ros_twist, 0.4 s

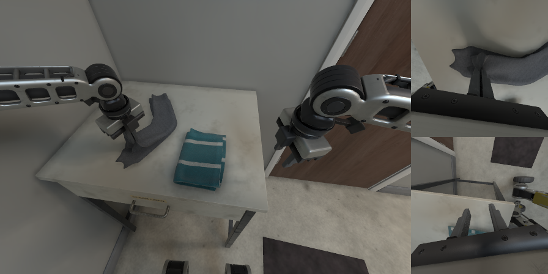R 374 -185 237, 14 -2 -99, -97 -22 -13, 40. L 447 254 191, 9 6 -99, 86 -50 4, 2. Base. Head 3 49. Camera 118 4 587, 66 3 -75, 5 -100 0

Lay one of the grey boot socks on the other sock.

right_twist: {linear: {x: 0.000, y: 0.000, z: -0.001}, angular: {x: 0.00, y: 0.00, z: 0.00}}
right_gripper: {position: 0.040}
left_twist: {linear: {x: -0.041, y: 0.031, z: -0.095}, angular: {x: 0.12, y: 0.04, z: 0.05}}
left_gripper: {position: 0.002}
cmd_vel: {linear: {x: 0.000, y: 0.000}, angular: {z: 0.000}}
head: {pan: 0.00, tilt: 0.00}
